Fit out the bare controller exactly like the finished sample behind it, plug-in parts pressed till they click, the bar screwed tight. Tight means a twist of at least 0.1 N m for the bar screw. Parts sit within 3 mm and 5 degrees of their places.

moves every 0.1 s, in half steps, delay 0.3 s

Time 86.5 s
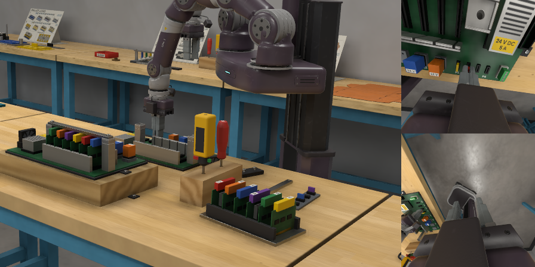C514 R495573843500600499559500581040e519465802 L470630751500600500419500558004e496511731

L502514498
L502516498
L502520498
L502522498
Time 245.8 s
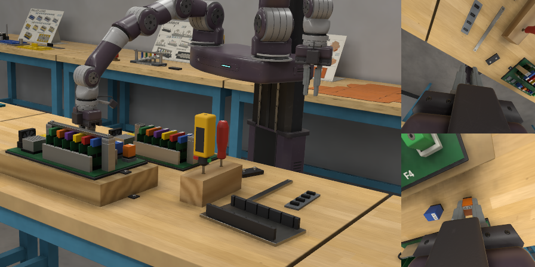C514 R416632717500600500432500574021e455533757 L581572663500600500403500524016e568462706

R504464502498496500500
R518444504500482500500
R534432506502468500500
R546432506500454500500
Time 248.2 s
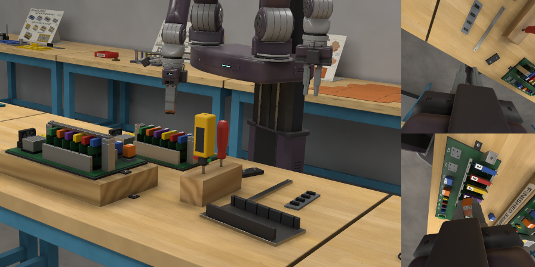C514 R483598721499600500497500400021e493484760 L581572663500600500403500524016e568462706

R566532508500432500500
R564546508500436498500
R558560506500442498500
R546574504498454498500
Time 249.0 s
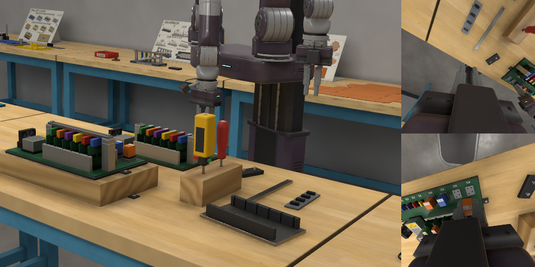C514 R509617723499600500577501437021e509495753 L581572663500600500403500524016e568462706

hold
hold
hold
R500508498500500498500
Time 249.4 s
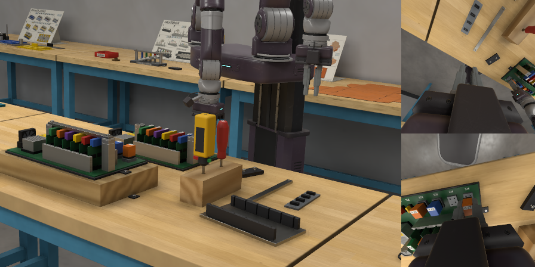C514 R511625723499600500581500441021e510503749 L581572663500600500403500524016e568461706

R500516498
R498514498
R498510502
R500508502
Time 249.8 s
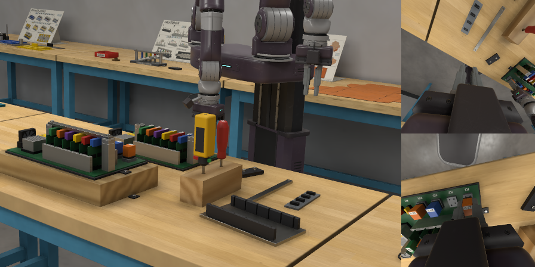C514 R511626723500600500581500441021e510504749 L581572663500600500403500524016e568462706

R500510502
R500512502
R500516502500500500500
R500518502
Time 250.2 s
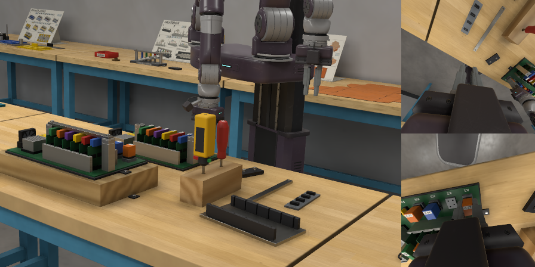C514 R511628722500600500581500441021e510506748 L581572663500600500403500524016e568461706

R498518502
R498516502
R500514502
hold
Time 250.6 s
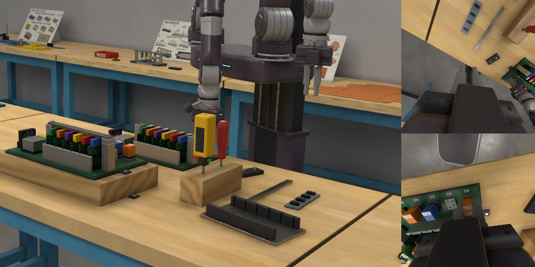C514 R511630722500600500581500441021e510507747 L581572663500600500403500524016e568462706

hold
R500504502
R500498502
R500496502
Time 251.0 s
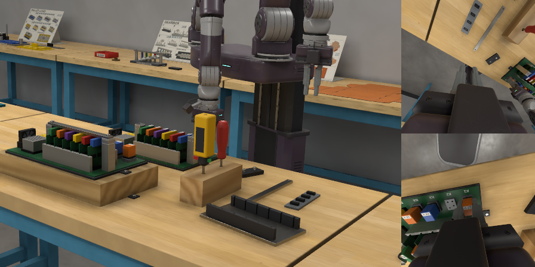C514 R511630722500600500581500441021e510508747 L581572663500600500403500524016e568462706

hold
hold
hold
R500496502500500500513
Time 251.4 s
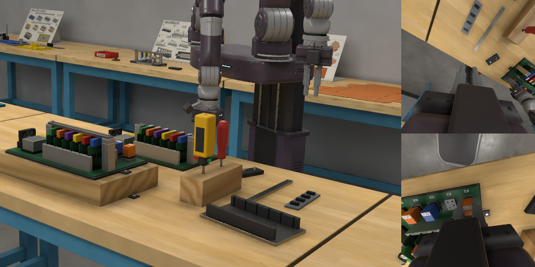C514 R511630722500600500581500441021e510507747 L581572662500600500403500524016e568462706

hold
hold
hold
hold
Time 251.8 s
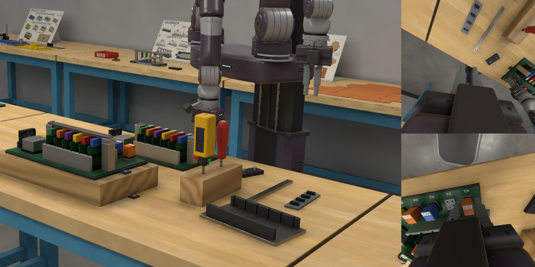C514 R511629722500600500581500441034e510507747 L581572663500600500403500524016e568461706

hold
R500482502
R498464502e498470516
R490438500500506500500e492454526
R478420496500514500500
R454422490500530500500
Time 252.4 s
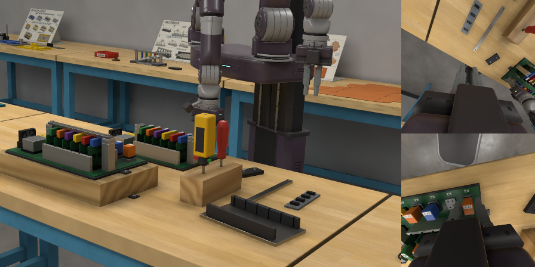C514 R511628722500600500581500441034e510506748 L581572663500600500403500524016e568462706

R430440484502544500500
R416456478502552500500
R410470478502556500500
R408482478500558500500
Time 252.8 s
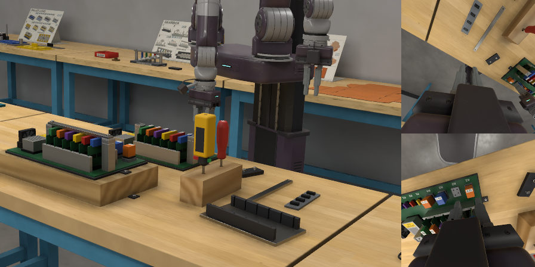C514 R506613721500600499573499432034e507494754 L581572663500600500403500524016e568462706

R408492478500558500500
R408496478500556502500
R408500478500558502500
R406504478500558502500
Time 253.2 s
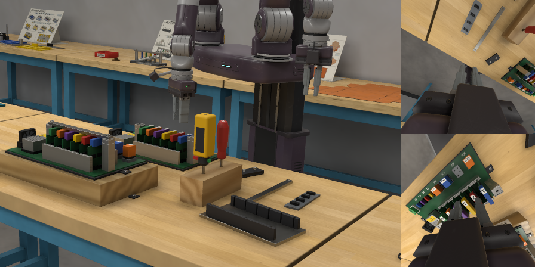C514 R489606717501600500545500411034e495492755 L581572663500600500403500524016e568462706

R408508478500558502500
R408514478500558502500
R408516480500556500500
R408520478498558500500
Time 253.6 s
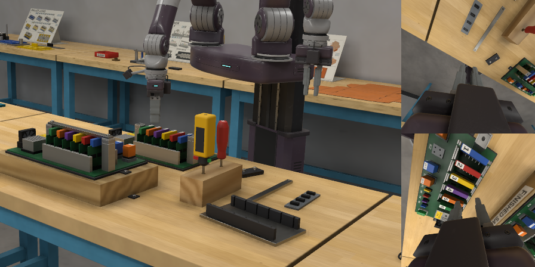C514 R467606711501600500499500400034e484496753 L581572663500600500403500524016e568462706

R410524478498556502500
R418526482500552502500
R428526484500546502500
R446520488498534502500
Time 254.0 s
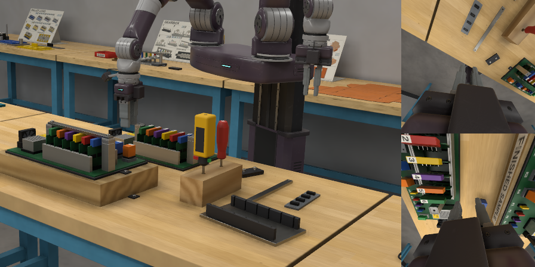C514 R448610706501600500457501410034e473506751 L581572663500600500403500524016e568462706

R466514494498522502500
R484506500
hold
R500500502500502502500
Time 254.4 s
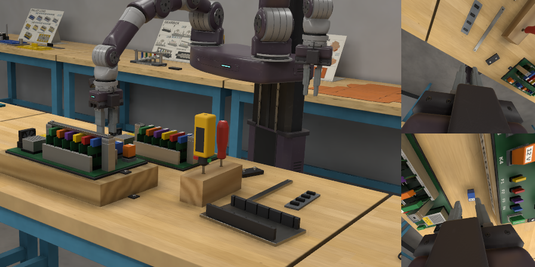C514 R433615702501600500430501429034e465519750 L581572663500600500403500524016e568462706

hold
hold
R500506504498498500516
R502518504498496500500
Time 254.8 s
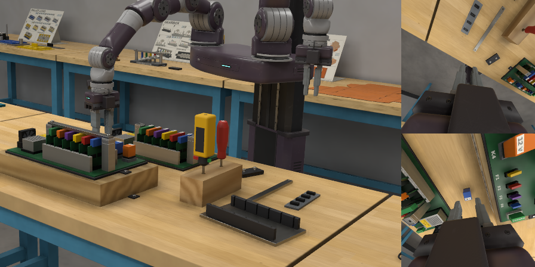C514 R430616702500600500427500432034e464522750 L581572663500600500403500524016e568462706

R502534504500494500500
R502546504
R502552504
R500550502498498500500
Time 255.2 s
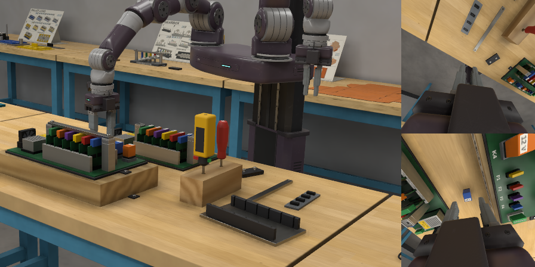C514 R430618702500600500427500431050e464523750 L581572663500600500403500524016e568462706

R500540502
R500524502
R500510502
hold
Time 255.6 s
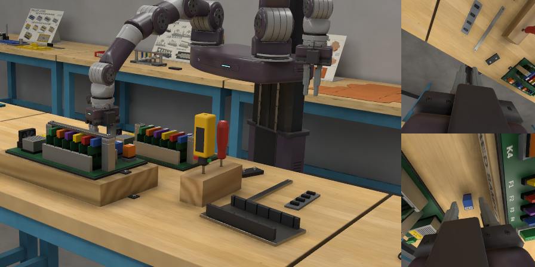C514 R431629702501600500429500430050e464533749 L581572663500600500403500524016e568462706

hold
R502498504
hold
hold
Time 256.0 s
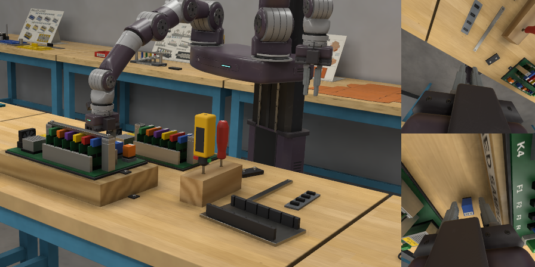C514 R431633702500600500429500429050e464536749 L581572663500600500403500524016e568462706

R500498502500500500460
R500498502500500500460
R500498502500500500468
hold
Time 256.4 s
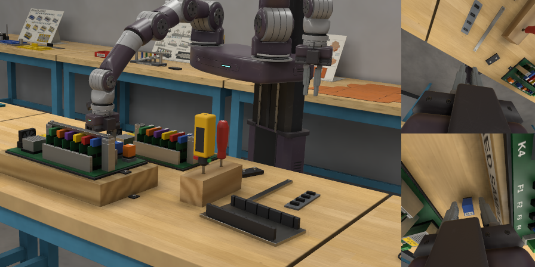C514 R431633702500600499429500429050e464536749 L581572663500600500403500524016e568462706

hold
hold
R502482504
R502464504
R506440504500504500500
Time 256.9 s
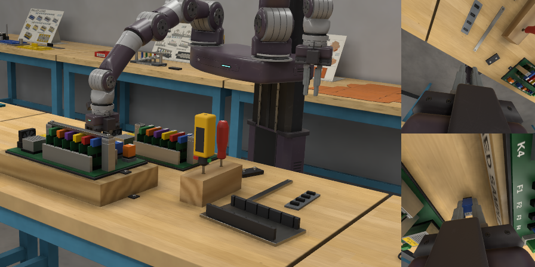C514 R431633702500600500429500429021e464536749 L581572663500600500403500524016e568462706

R514422508500508500500
R536418516500520500500
R560424526502534498500
R572436532502540498500
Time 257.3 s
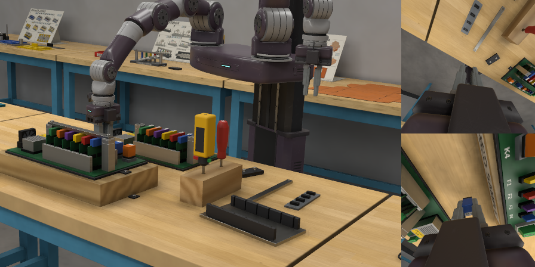C514 R431623702500600499428499431021e464529750 L581572663500600500403500524016e568462706

R578444532502544498500
R582454534502546498500
R582462534502548498500
R584466534500548498500
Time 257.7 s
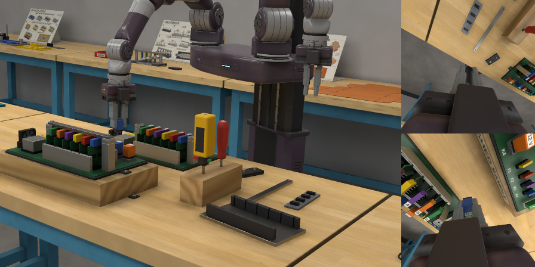C514 R444609707499600499413499451021e470508752 L581572663500600500403500524016e568462706

R584470534500548498500
R586478536500548496500
R586484536500550496500
R586494536500550498500
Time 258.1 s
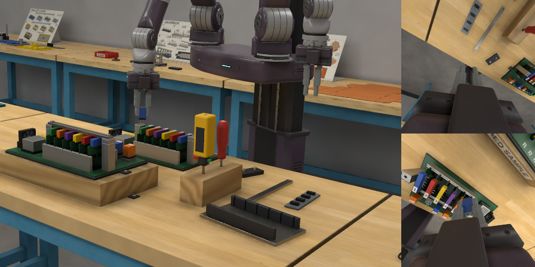C514 R462601714499600499401498484021e481493756 L581572663500600500403500524016e568462706

R588502536502550498500
R586516536502548498500
R582530534500546498500
R572552530498542498500
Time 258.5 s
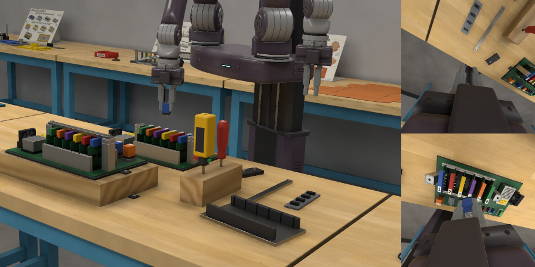C514 R480599721499600499402499521021e491485760 L581572663500600500403500524016e568462706

R560572526500536498500
R542584518500526498500
R524584510498514498500
R510566506498506498500
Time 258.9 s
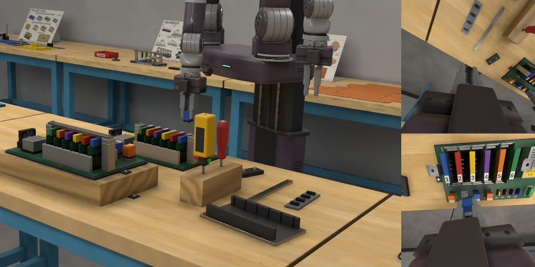C514 R497607727499600499414499551021e501487759 L581572663500600500403500524016e568462706

R504544504
R500520504
R500506502
hold
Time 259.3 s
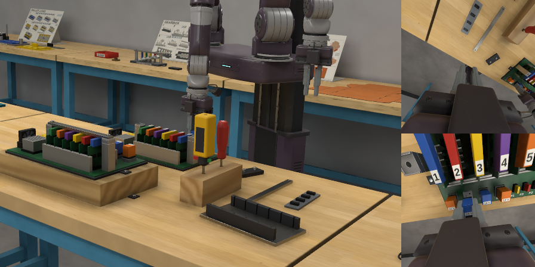C514 R501623729499600500419500559021e504500753 L581572663500600500403500524016e568462706

hold
R500504502
R498508502
R498510502
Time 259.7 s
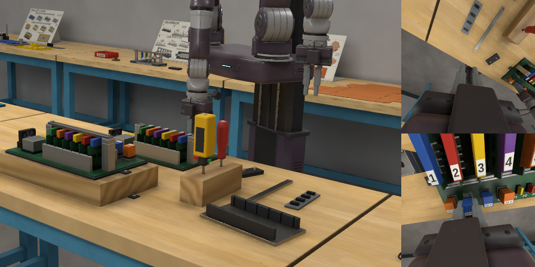C514 R502625729500600499419500559021e504502752 L581572663500600500403500524016e568462706

R498510502
R500510502
R500508502
R500510502
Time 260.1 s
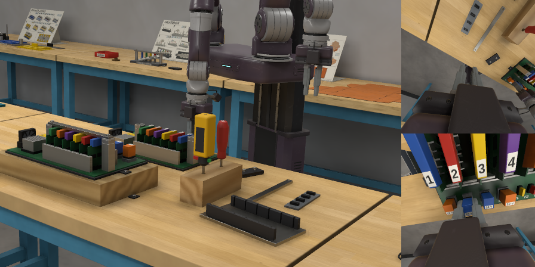C514 R501627729500600499419500559021e504503751 L581572663500600500403500524016e568462706

R500512502
R500514502
R500518502
R500518502
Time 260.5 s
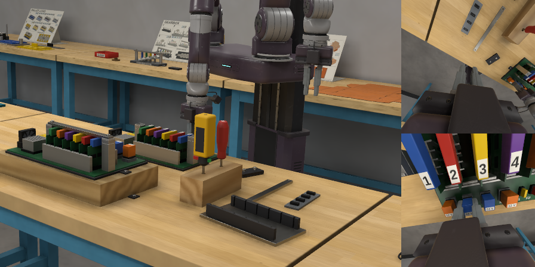C514 R501628729499600499419500559021e503505750 L581572663500600500403500524016e568462706

R500518502
R500516502
hold
hold
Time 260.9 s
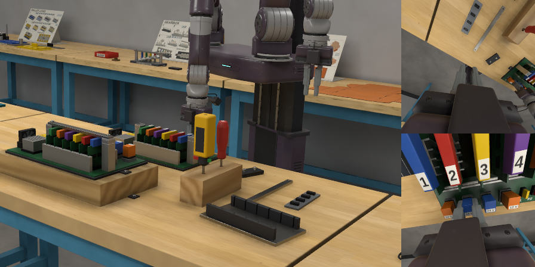C514 R501630729499600500419500559021e503506750 L581572663500600500403500524016e568462706

hold
R500506502
R500498502
R500496502
hold
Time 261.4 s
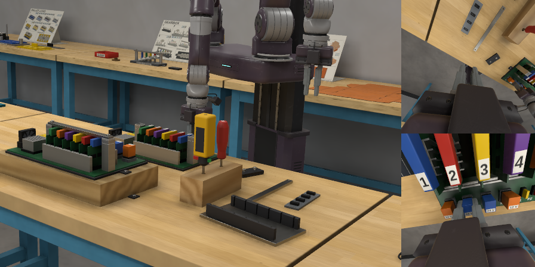C514 R501630729499600500419500559021e503506750 L581572663500600500403500524016e568462706

hold
hold
R500496502500500500513
hold
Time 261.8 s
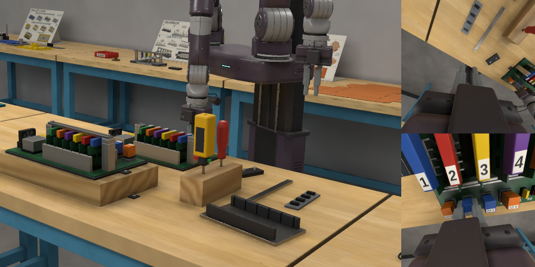C514 R501630729499600500419500559021e504506750 L581572663500600500403500524016e568462706

hold
hold
hold
hold
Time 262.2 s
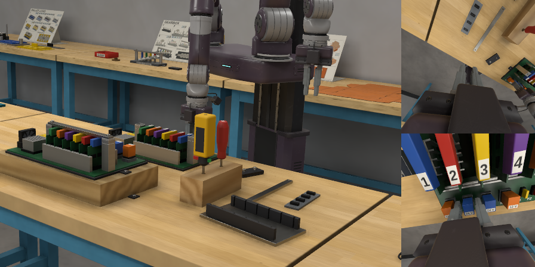C514 R501629729499600500419500559034e504506750 L581572663500600500403500524016e568462706

R498484502 L494508500500502500524
R498466504 L488520498500506500500
R492440508 L482542496500510500500
R482420514 L476564492500514500500
R464412532 L470582490498516500500
R444414548 L468590490498516500500
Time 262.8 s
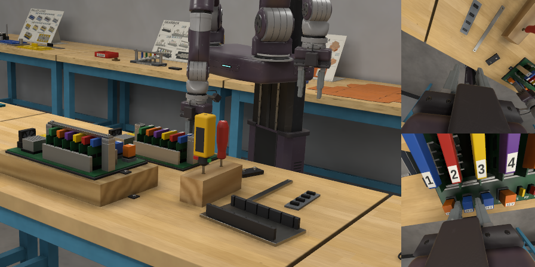C514 R501626729499600499419500559034e503503751 L580575662500600500403500526040e568463704

R432424562 L466592490498516500500
R428432570 L464592490498518500500
R426438576 L464592488498518500500
R426444580 L466588488498518500500
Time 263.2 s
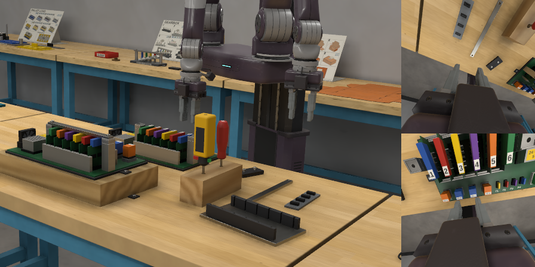C514 R494608735500600499419501559034e499486762 L574591660500600501407500536040e568472692

R428450586 L466582488498518500500
R432452590 L468572490498518500500
R434454594 L476552494498514502500
R438458600 L484530496498508502500
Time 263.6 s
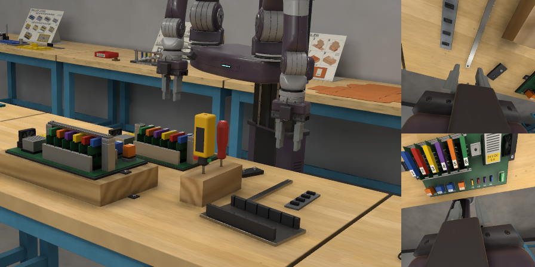C514 R478594751500600498419501559034e491474778 L567612657500600501412500548040e564488678

R442462604 L492512498498504500500
R446464606
R450466610
R455470614
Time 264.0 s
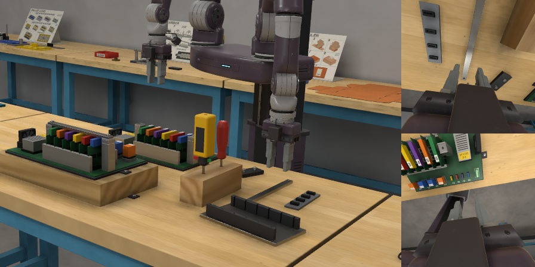C514 R466586767501600498419502559034e488466794 L562623655500600501417499556040e561499672

R461472616
R467476616
R473478620
R479482622
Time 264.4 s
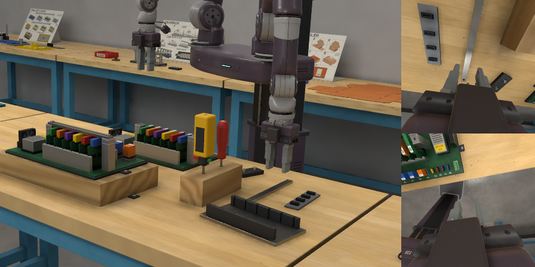C514 R454577793500600497419502559034e489462807 L561624654500600500418500557040e560499671

R485486624
R489490624506500500500
R495494624
R499498622
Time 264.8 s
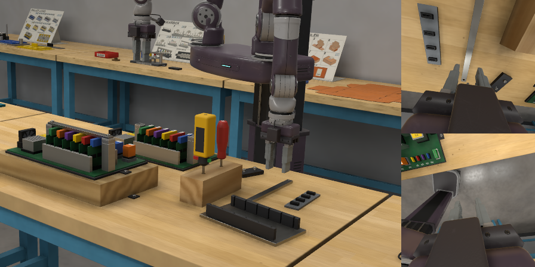C514 R448573818500600497419502559034e490460815 L561624654500600500418500557040e560499671

R503502616
R506506600
R506508574
R504506548
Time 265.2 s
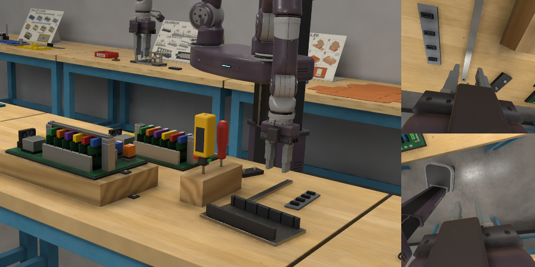C514 R447571840500600498419501559034e486461824 L561624654500600500418500557040e560499671

R504502524
R502500510
hold
hold
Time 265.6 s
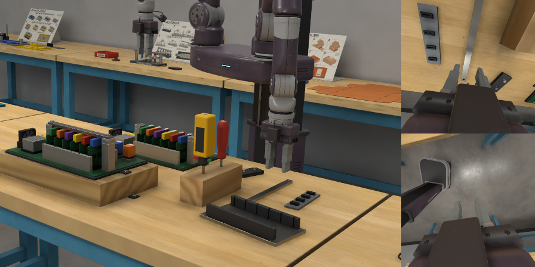C514 R448573860500600499419501559034e484463832 L561624655500600500418500557040e560499671

L496500494
L492500488
L484506478
L480514468
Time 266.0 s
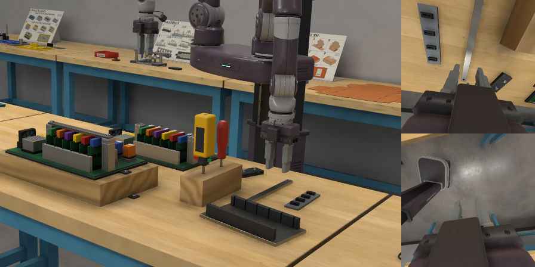C514 R448573861500600500419500559034e484464832 L561624654500600500418500557040e560499671

L482526470
L486536476
L492542488
L496542496
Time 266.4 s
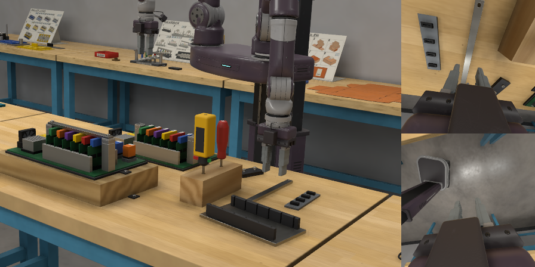C514 R448573861500600500419500559034e484464832 L558626650500600501418500557040e558502670

L500532500
L500518500
L500508500
hold
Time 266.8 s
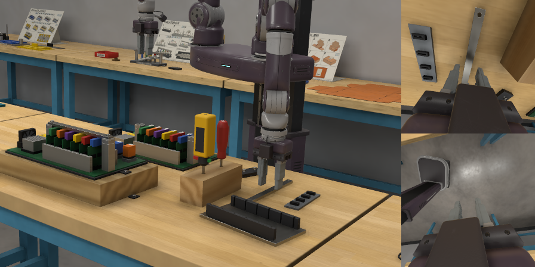C514 R448573861500600500419500559034e484464832 L556635646500600501418500557040e556511666

hold
hold
L502496502
hold
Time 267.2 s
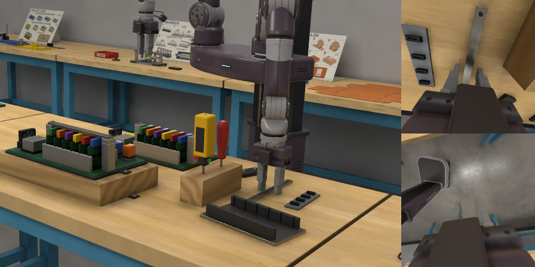C514 R448573861500600500419500559034e484464832 L556638646500600500418500557040e556513666

L502496502
hold
hold
hold
L500500502498500500460
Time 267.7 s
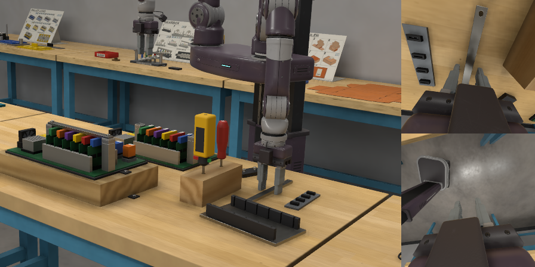C514 R448573861500600500419500559034e484464832 L556637646500600500418500557040e556513666

hold
L500498500
hold
hold
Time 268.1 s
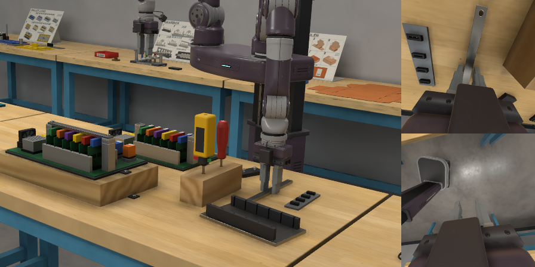C514 R448573861500600500419500559034e484464832 L556637646500600499418500557017e556513666

L500498502
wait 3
L500484500
L500464500
L500436502
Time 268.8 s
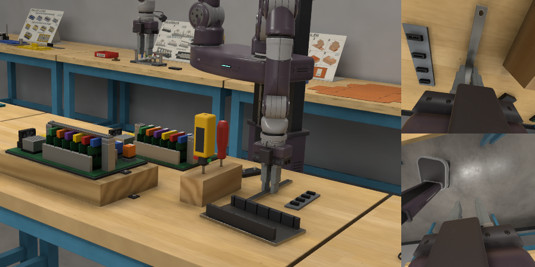C514 R448573861500600500419500559034e484464832 L556637646500600499418500557017e556513666

L502412504
L500394504502500500500
L496384508502498500500
L486382514502492500500
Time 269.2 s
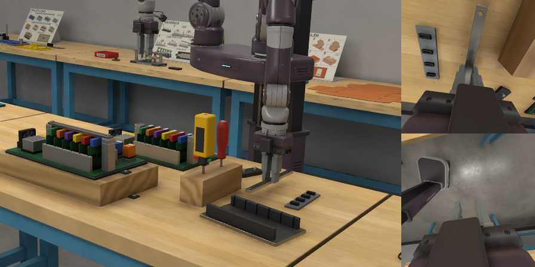C514 R448573860500600500419500559034e484464832 L556627646500600499418501557017e556506668

L476386524502486500500
L462398534502478500500
L452410544502472502500
L442428554502468502500
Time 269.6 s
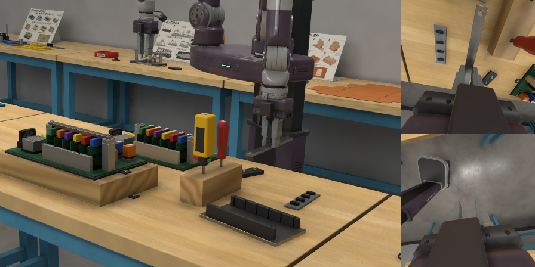C514 R448573861500600500419500559034e484464832 L554603648500600499416501554017e556485678

L434442560502464502500
L430458564502460502500
L428470566502456502500
L426482566502456502500
